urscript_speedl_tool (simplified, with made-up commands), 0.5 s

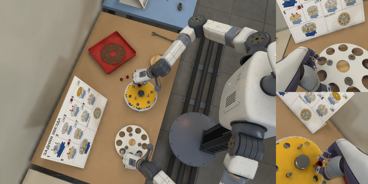R 51 1193 484, 0 100 0, -100 0 1, 5, tips 16 32 125, 16 59 126, 7 44 67, -10 41 59, -22 41 53. L 8 1266 109, 4 94 34, 99 0 -12, 49, tips 15 -3 124, 15 -90 125, 6 -43 74, -10 -40 66, -22 -39 59. Base. Camera 1321, 3 94 35, 100 -4 0

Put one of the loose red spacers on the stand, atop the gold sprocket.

right: speedl(in_tool([-0.001, 0.001, 0.042, 0.00, 0.00, 0.00]), a=5)
right: rq_move(249)
right: set_thumb([-0.002, -0.016, 0.004])
right: set_index([-0.002, 0.014, 0.005])
right: set_middle([0.000, 0.000, 0.000])
right: set_ring([0.000, 0.000, 0.000])
right: set_little([0.000, 0.000, 0.000])
left: speedl(in_tool([0.000, 0.000, 0.000, 0.00, 0.00, 0.00]), a=5)
left: rq_move(126)
left: set_thumb([0.000, 0.000, 0.000])
left: set_index([0.000, 0.000, 0.000])
left: set_middle([0.000, 0.000, 0.000])
left: set_ring([0.000, 0.000, 0.000])
left: set_little([0.000, 0.000, 0.000])
set_base([0.000, 0.000, 0.000])
